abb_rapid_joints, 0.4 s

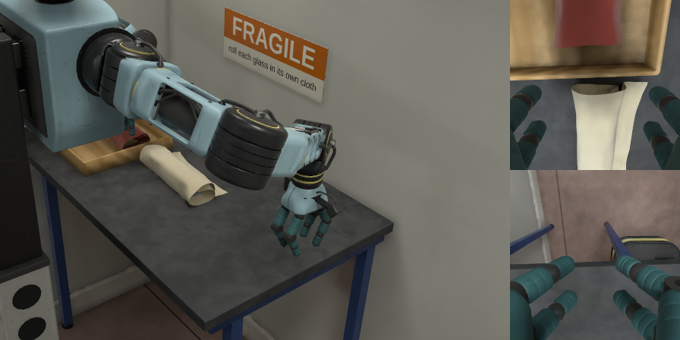R joints 75 92 -100 122 77 -69 -147, 340 -383 152, 0 0 -100, -100 0 0, 35, tips 18 -25 131, 19 25 131, -19 25 131, -19 -25 131. L joints 84 69 -114 116 -108 64 51, 393 292 115, 4 1 -100, 100 -1 4, 94, tips 18 55 131, 19 -55 131, -19 -55 131, -19 56 131. Torso joints 808. Base. Camera -395 -1102 896, 56 66 -50, 78 -62 5
T_ROB_R: MoveAbsJ [75.4,92.2,-100.0,122.3,76.6,-69.1,-147.3], vmax, fine, tool0;
T_ROB_R: g_MoveTo 34.5;
T_ROB_R: Set_thumb [18.3,-25.4,131.3];
T_ROB_R: Set_index [18.6,25.3,131.4];
T_ROB_R: Set_middle [-18.6,25.3,131.3];
T_ROB_R: Set_ring [-18.6,-25.2,131.1];
T_ROB_L: MoveAbsJ [83.9,69.5,-113.7,116.1,-108.4,63.6,51.2], vmax, fine, tool0;
T_ROB_L: g_MoveTo 94.0;
T_ROB_L: Set_thumb [18.4,55.2,130.9];
T_ROB_L: Set_index [18.6,-55.0,131.1];
T_ROB_L: Set_middle [-18.6,-55.3,130.9];
T_ROB_L: Set_ring [-18.6,55.6,130.8];
Set_torso [807.8];
Set_base [0.0,0.0,0.0];

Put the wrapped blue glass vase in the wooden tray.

T_ROB_R: MoveAbsJ [75.4,92.3,-100.0,122.4,76.6,-69.0,-147.3], vmax, fine, tool0;
T_ROB_R: g_MoveTo 34.6;
T_ROB_R: Set_index [18.6,25.3,131.5];
T_ROB_R: Set_middle [-18.6,25.3,131.2];
T_ROB_R: Set_ring [-18.6,-25.5,131.4];
T_ROB_L: MoveAbsJ [81.3,49.1,-112.1,112.1,-107.7,65.8,66.2], vmax, fine, tool0;
T_ROB_L: g_MoveTo 94.1;
T_ROB_L: Set_thumb [18.9,55.4,130.8];
T_ROB_L: Set_index [18.6,-55.4,130.9];
T_ROB_L: Set_middle [-18.6,-55.5,130.7];
T_ROB_L: Set_ring [-18.6,55.8,130.6];
Set_base [-0.1,0.0,0.0];
